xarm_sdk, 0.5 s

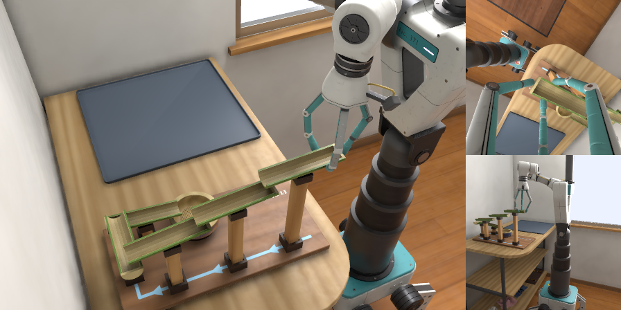R 301 83 1076, 3 0 -100, 100 -2 3, 46, tips 0 -29 199, 26 15 200, -26 15 200. Base. Camera 731 590 1726, -28 -64 -71, -92 40 0
arm.set_servo_cartesian([300.5, 83.1, 1076.0, 178.0, -0.2, 88.7])
arm.set_gripper_position(223)
arm.move_thumb(0.0, -28.8, 199.1)
arm.move_index(25.6, 14.8, 199.7)
arm.move_middle(-25.7, 14.9, 199.7)
base.move(0.0, 0.0, 0.0)

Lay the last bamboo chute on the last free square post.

arm.set_servo_cartesian([300.7, 83.1, 1075.9, 178.1, -0.2, 88.7])
arm.set_gripper_position(278)
arm.move_thumb(0.0, -36.7, 199.1)
arm.move_index(31.9, 18.5, 199.8)
arm.move_middle(-32.1, 18.5, 199.8)
base.move(0.2, 0.0, 0.0)
